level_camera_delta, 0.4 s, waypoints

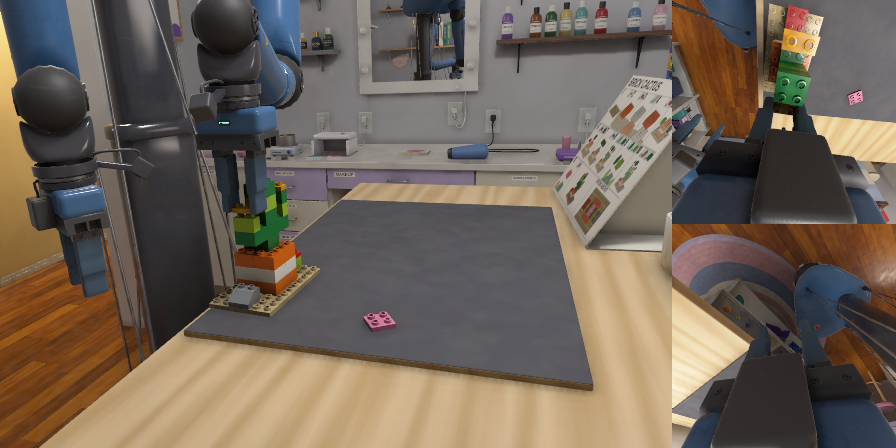R -328 246 612, 0 100 0, -66 0 75, 43. L -130 170 668, 0 100 0, 92 0 -38, 31. Base. Camera 321, -1 29 96, 100 5 0

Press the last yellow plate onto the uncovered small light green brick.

L499502500500500500469 B500500500
